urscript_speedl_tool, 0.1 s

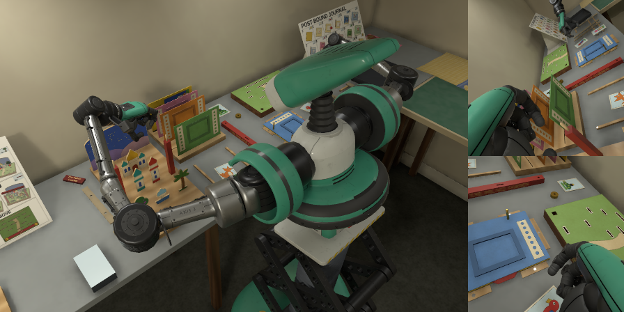R 328 897 1337, 13 89 -43, -98 18 10, 39, tips 15 10 116, 16 84 116, 6 44 74, -10 40 66, -21 39 60. L -264 730 891, 15 96 21, -56 26 -78, 17, tips 17 -24 107, 17 -69 108, 6 -43 74, -10 -41 66, -21 -39 60. Base. Camera 992, 0 68 73, 100 0 0

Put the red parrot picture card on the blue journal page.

speedl(in_tool([-0.026, -0.001, 0.030, 0.05, -0.42, -0.95]), a=5) # right
rq_move(151) # right
set_thumb([0.000, 0.000, 0.000]) # right
set_index([0.000, 0.000, 0.000]) # right
set_middle([0.000, 0.000, 0.000]) # right
set_ring([0.000, 0.000, 0.000]) # right
set_little([0.000, 0.000, 0.000]) # right
speedl(in_tool([0.000, 0.000, 0.000, 0.00, 0.00, 0.00]), a=5) # left
rq_move(209) # left
set_thumb([0.000, 0.000, 0.000]) # left
set_index([0.000, 0.000, 0.000]) # left
set_middle([0.000, 0.000, 0.000]) # left
set_ring([0.000, 0.000, 0.000]) # left
set_little([0.000, 0.000, 0.000]) # left
set_base([0.000, 0.000, 0.00])
